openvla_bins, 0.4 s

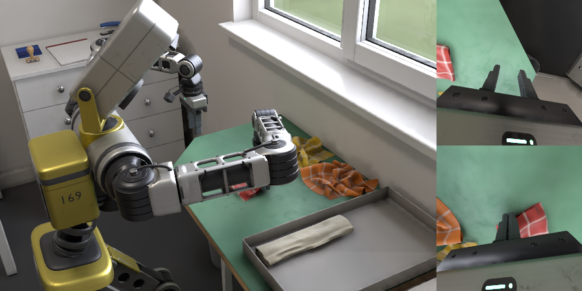R 135 114 1473, 5 86 50, -93 22 -29, 2. L -74 -58 1642, 5 86 50, -43 -43 79, 40. Base. Camera 875, -5 -86 -50

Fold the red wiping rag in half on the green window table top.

127 108 117 128 128 128 0 128 128 128 128 128 128 92 128 128 128
